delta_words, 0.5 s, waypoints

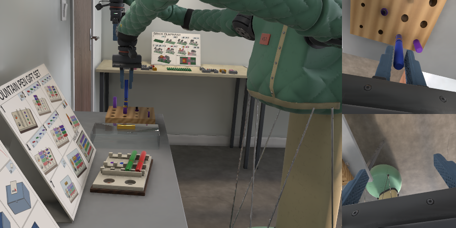R -248 117 1820, 0 100 0, -8 0 100, 110. L -161 281 1499, 1 100 0, -99 1 -14, 21. Camera 422, 1 25 97, 100 -5 0

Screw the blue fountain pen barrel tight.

R right 0 L left 1 tipaway 0 close 21
